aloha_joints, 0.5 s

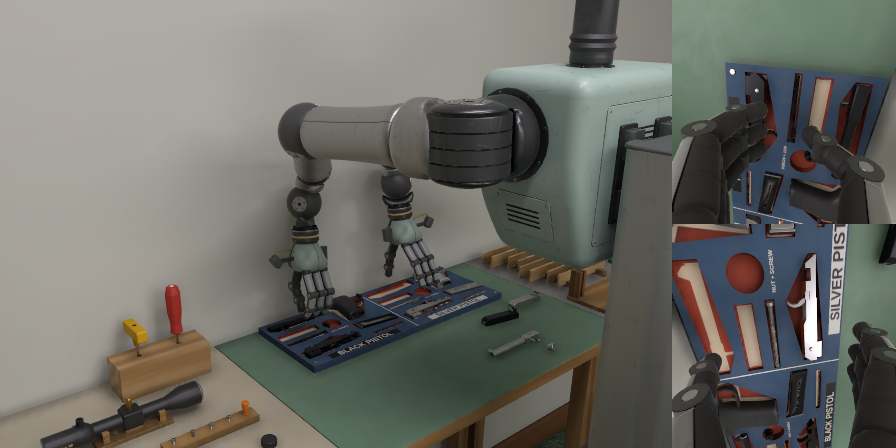R joints 87 11 -121 58 -70 19 -42, 591 -159 93, -17 -5 -98, -99 1 17, 126, tips 0 -74 145, 23 74 147, 0 73 147, -23 74 147. L joints 88 8 -122 56 -71 20 -39, 590 143 94, -17 9 -98, 99 2 -17, 34, tips 0 27 145, 23 -25 146, 0 -25 146, -23 -25 147. Torso joints 891. Base. Camera -517 913 739, 75 -58 -32, -61 -79 0
[1.528, 0.134, -2.136, 0.985, -1.238, 0.341, -0.682, 0.27, 0.000, 0.027, 0.145, 0.023, -0.025, 0.146, 0.000, -0.025, 0.146, -0.023, -0.025, 0.147, 1.523, 0.199, -2.111, 1.010, -1.220, 0.338, -0.726, 1.00, 0.000, -0.074, 0.145, 0.023, 0.074, 0.147, 0.000, 0.073, 0.147, -0.023, 0.074, 0.147, 0.891, 0.000, 0.000, 0.000]

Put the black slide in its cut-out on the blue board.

[1.507, 0.209, -1.989, 1.456, -1.204, 0.054, -0.322, 0.27, 0.000, 0.026, 0.144, 0.023, -0.025, 0.147, 0.000, -0.025, 0.147, -0.023, -0.025, 0.147, 1.563, 0.379, -2.038, 1.332, -1.112, 0.095, -0.591, 0.76, 0.000, -0.059, 0.145, 0.023, 0.055, 0.147, 0.000, 0.053, 0.147, -0.023, 0.054, 0.147, 0.891, 0.000, 0.000, 0.000]
